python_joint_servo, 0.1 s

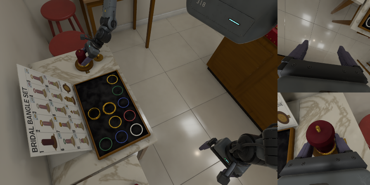R joints 24 74 -88 93 26 -31 -86, 419 -531 51, 72 -24 -65, -32 -95 0, 66. L joints 85 68 -100 122 -75 -9 -45, 376 326 228, 3 -4 -100, -12 -99 3, 94. Torso joints 633. Base. Camera 643 169 829, -37 -33 -87, -73 68 5
right.servo_j([0.417, 1.296, -1.541, 1.621, 0.445, -0.538, -1.502])
right.gripper.move(0.066)
left.servo_j([1.480, 1.195, -1.747, 2.122, -1.317, -0.165, -0.787])
left.gripper.move(0.094)
torso.move(0.633)
base.move(0.000, 0.000, 0.000)

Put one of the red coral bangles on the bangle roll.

right.gripper.move(0.077)
